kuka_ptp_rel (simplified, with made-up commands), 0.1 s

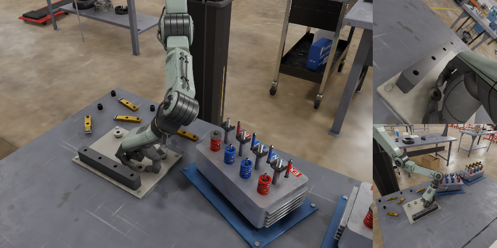R joints -32 33 54 -34 -100 111, 616 199 10, 0 0 -100, 17 -98 0, 20, tips 22 29 129, 22 84 131, 8 53 89, -14 49 80. Torso joints 758. Base. Camera 1146 661 703, -69 -40 -61, -50 87 -1

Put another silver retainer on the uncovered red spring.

PTP_REL {A1 0.01, A2 0.04, A3 -0.10, A4 0.01, A5 0.04, A6 0.01}
GRIP(20.2)
